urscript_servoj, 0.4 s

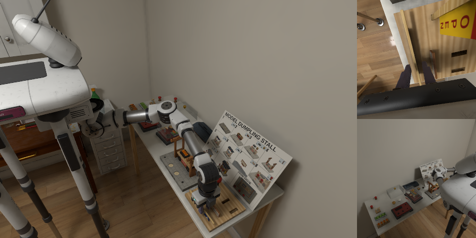R joints 22 100 103 81 79 79 -9, 530 -520 51, 2 0 -100, 100 -3 2, 29. Torso joints 600. Base. Camera 156 -895 862, 44 70 -56, 85 -53 1
servoj([0.3819, 1.7485, 1.7964, 1.4170, 1.3790, 1.3830, -0.1611])
rq_move(188)
set_torso([0.600])
set_base([0.000, 0.000, 0.0000])

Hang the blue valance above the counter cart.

servoj([0.3819, 1.7371, 1.8061, 1.4213, 1.3900, 1.3702, -0.1656])
rq_move(255)
